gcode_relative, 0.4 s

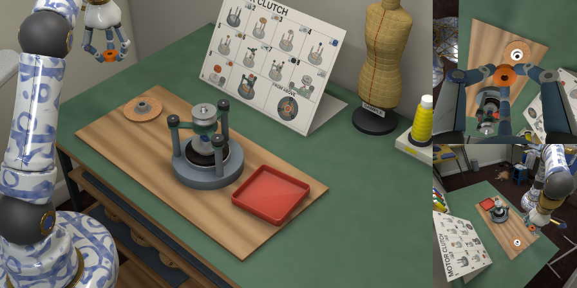R 490 293 1013, 0 0 -100, 98 -19 0, 33, tips 0 -25 146, 21 12 146, -21 13 146. Base. Camera -227 -881 1872, 50 56 -66, 71 -70 -5

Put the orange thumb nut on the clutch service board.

G91 G1 X-6.2 Y68.7 Z-60.8 A0.1 B0.2 C-2.8 S18.4
